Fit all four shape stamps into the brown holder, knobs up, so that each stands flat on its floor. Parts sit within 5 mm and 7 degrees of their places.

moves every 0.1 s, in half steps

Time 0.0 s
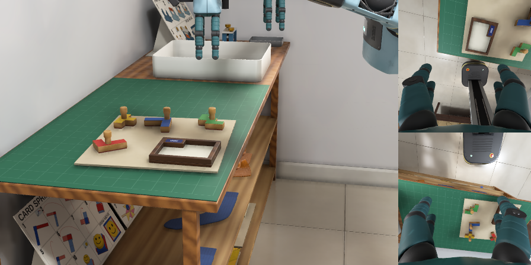C520 R553574695500600500497500400112t519434631i519566631m481566631r481434631e605511751 L504572603500600500504500600112t519566631i519434631m481434631r481566631e563529555

R502500499 L502498499
B501500503
B502500511
R502498499 L502500499 B504499522
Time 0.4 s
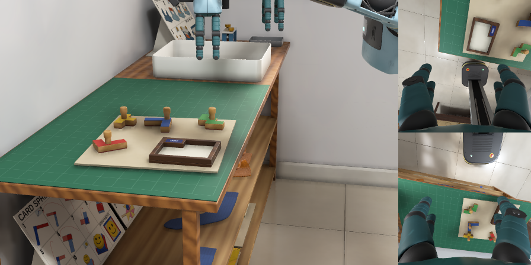C520 R552574693500600500499500400112t519434631i519566631m481566631r481434631e603511750 L504572600500600500502500600112t519566631i519434631m481434631r481566631e563529554

B507499533
B509499544
B511498553
B512498561
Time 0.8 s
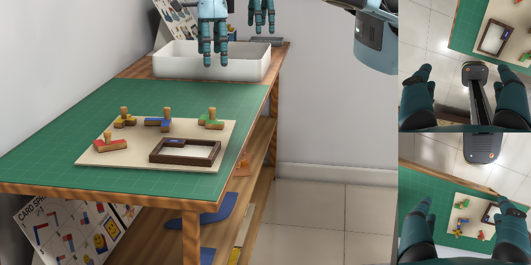C520 R541574682500600500512500401112t519434631i519566631m481566631r481434631e587511746 L507572583500600500488500599112t519566631i519434631m481434631r481566631e571529546

B514498568
B515498574
B516498578
B517499581
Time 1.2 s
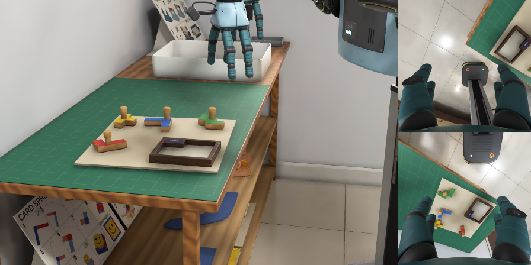C520 R528574660500600500533500406112t519434631i519566631m481566631r481434631e560511733 L516572556500600500467500594112t519566631i519434631m481434631r481566631e586529534

B517499582
B516498581
B516498578
B515498575
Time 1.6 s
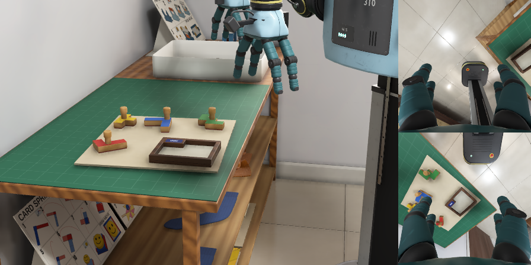C520 R520574634500600500555500416112t519434631i519566631m481566631r481434631e534511712 L533572530500600500446500584112t519566631i519434631m481434631r481566631e606529525

B514498569
B513498562
B511499554
B509499545
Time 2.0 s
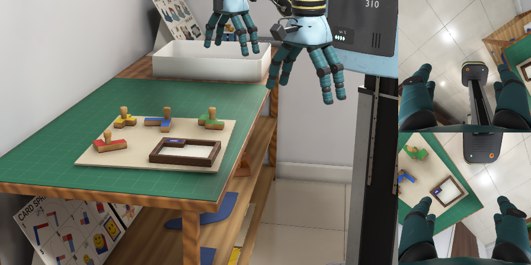C520 R518574613500600500568500427112t519434631i519566631m481566631r481434631e517511692 L549572513500600500432500573112t519566631i519434631m481434631r481566631e623529522

B507499534
B505499523
R501500504 B502499512
hold
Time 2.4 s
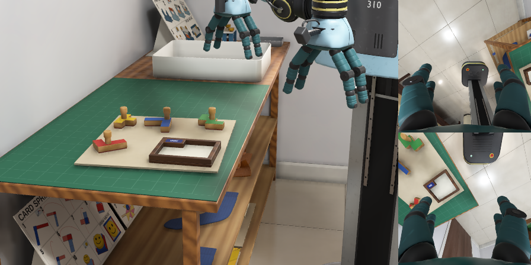C520 R519574607500600500573500431112t519434631i519566631m481566631r481434631e511511683 L555572508500600500428500569112t519566631i519434631m481434631r481566631e630529521

hold
hold
hold
R500500500t500501500i500499500m500499500r500501500
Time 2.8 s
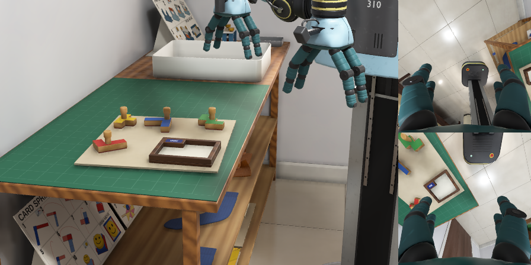C520 R518574607500600500572500431112t519434631i519566631m481566631r481434631e511511683 L555572509500600500428500569112t519566631i519434631m481434631r481566631e629529521

R494504509t500512500i500488500m500488500r500512500
R484510522500502500500
R464524542500504500500t500511500i500489500m500489500r500511500
R442536560500506500500t500511499i500490499m500490499r500510499
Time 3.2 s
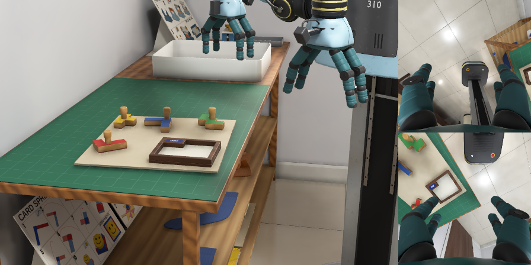C520 R515576611500600500572500430090t519447631i519554632m481554632r481447632e511514686 L555572509500600500428500569112t519566631i519434631m481434631r481566631e629529521

R422548580500510500500t500511500i500489500m500489500r500511500
R409556592501512502500t500511500i500489500m500489500r500511500
R402560599501514502500t500512500i500489500m500489500r500511500
R400564603501516502500t500512500i500489500m500489500r500511500
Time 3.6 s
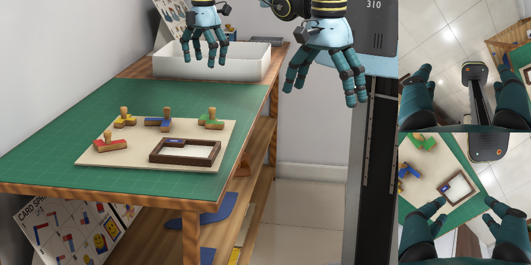C520 R500585625501600499567498426063t519462631i519541631m481541631r481459631e508530700 L555572509500600500428500569112t519566631i519434631m481434631r481566631e629529521

R401564602502518503500t500512500i500489500m500489500r500511500
R402566599504522502500t500511500i500488500m500488500r500512500e512712533
R405568600504526502500t500505500i500489500m500489500r500511500e528666521
R404568603506530501500t500504500i500495500m500495500r500505500e539600526
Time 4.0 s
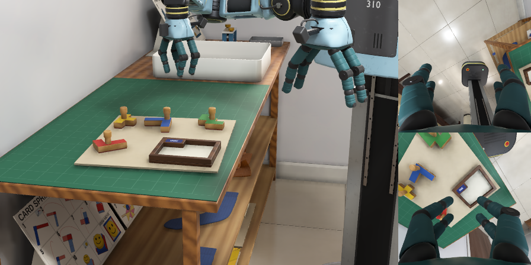C520 R483595640501600498558497418039t519473631i519528632m481528632r481472632e509563708 L554572509500600500428500569112t519566631i519434631m481434631r481566631e629529521

R403566608506530501500i500498499m500498499r500502499e541556529
R402564609505530504500t500508499i500491498m500491498r500509498
R399562609505528504500t500501500i500498500m500498500r500502500
R399564606505528504500i500499500m500499500r500501500
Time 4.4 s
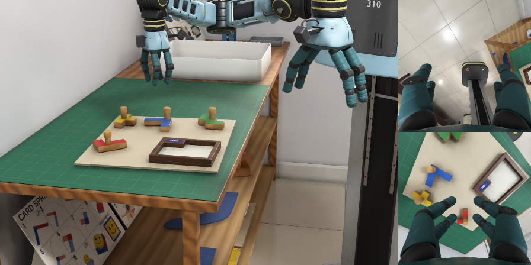C520 R467606657502600499544498410030t519477631i519524631m481524631r481476631e516573712 L555572509500600500428500569112t519566631i519434631m481434631r481566631e629529521

R398562605504524502500
R400562603502522503500
R400562603502518503500
R401562602502516503500
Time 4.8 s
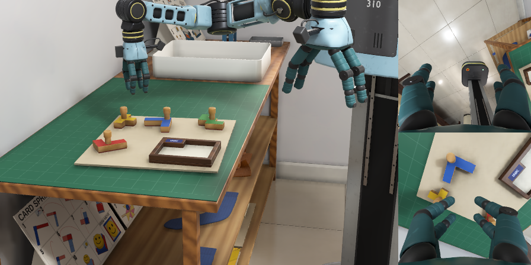C520 R451616673502600499533498406034t519475631i519525631m481525631r481475631e516573712 L554572509500600500428500569112t519566631i519434631m481434631r481566631e629529521

R407556596504512505500
R417550586504510505500
R435540567502508506500e470450482
R456532548e473460483
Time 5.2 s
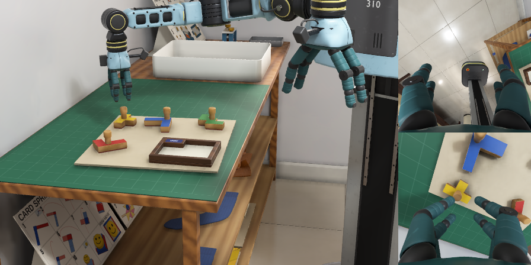C520 R438625686502600499528499404034t519475631i519525631m481525631r481475631e511567709 L554572509500600500428500569112t519566631i519434631m481434631r481566631e630529521

R475528531e485478489
R489524515
R498516507
hold
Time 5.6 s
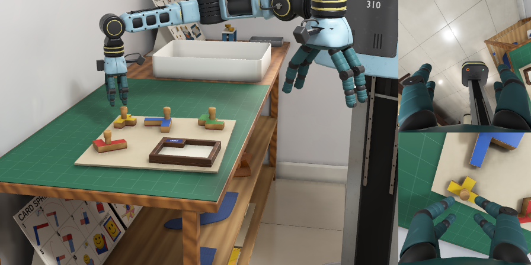C520 R436629688500600500527500404034t519475631i519525631m481525631r481475631e509564707 L554572509500600500428500569112t519566631i519434631m481434631r481566631e630529521

hold
hold
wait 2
R503506500t500501500
R503514500t500505499i500494499m500494499r500506499
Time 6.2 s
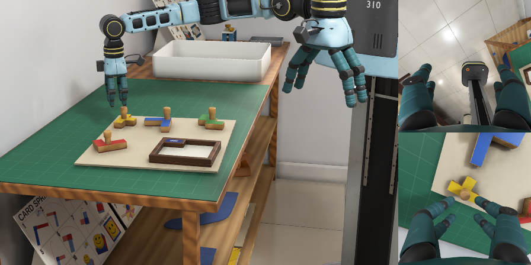C520 R435630688500600500527500404033t519476631i519525631m481525631r481475631e509565707 L554572509500600500428500569112t519566631i519434631m481434631r481566631e629529521

R503526500t500505500i500496500m500496500r500504500
R504534499t500505500i500496500m500496500r500504500
R504532499t500504500i500496500m500496500r500504500
R504526499501502502500t500505500i500496500m500496500r500504500
